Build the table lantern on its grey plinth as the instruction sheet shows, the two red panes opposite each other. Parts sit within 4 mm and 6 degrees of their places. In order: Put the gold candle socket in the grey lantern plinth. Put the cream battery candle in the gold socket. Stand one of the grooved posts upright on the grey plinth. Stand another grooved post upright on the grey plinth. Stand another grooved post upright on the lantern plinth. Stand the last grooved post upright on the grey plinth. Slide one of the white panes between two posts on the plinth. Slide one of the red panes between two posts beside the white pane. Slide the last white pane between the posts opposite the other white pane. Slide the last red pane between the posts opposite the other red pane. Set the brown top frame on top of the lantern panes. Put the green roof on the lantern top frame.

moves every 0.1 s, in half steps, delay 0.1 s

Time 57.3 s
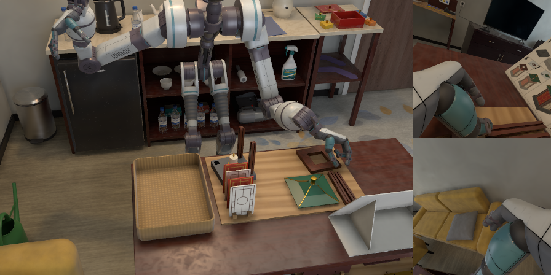C538 R363695651546557432411529465119t521486652i530630654m506630655e348758747 L652800591515561422402500481016t522467653i523417654m509446593e596817730

L501524484
L505512472e505492482
L507500461
L508494463
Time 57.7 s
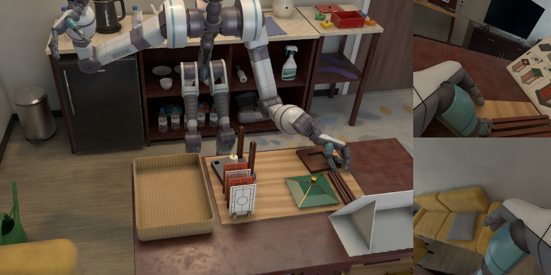C538 R363695651546557432411529465119t521486652i530630654m506630655e348758747 L653806589515561422402500481016t522467653i523417654m509446593e595817729

L503470476
L501446484503500501500
L502428464511500502500e521464432
L506430431522500504500e524438391
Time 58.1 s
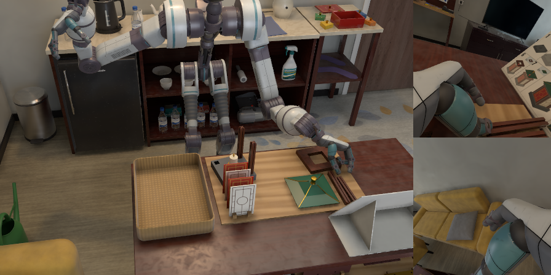C538 R363695651546557432411529465119t521486652i530630654m506630655e348758747 L654801583515561422402500481016t522467653i523417654m509446593e596815723

L509446397532500507500e522414359
L508468381537500508500e512396348
L507480376537500508500e507382352
L506486379536500507500e504370361
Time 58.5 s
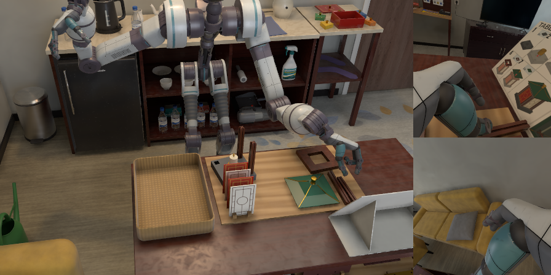C538 R363695651546558432411529465119t521486652i530630654m506630655e348758747 L655791566512575436402500481016t522467653i523417654m509446593e600799698

L507498391532502504500e514366383
L508510402527500503500e512368402
L508524431519500504500
L503538459514500503500
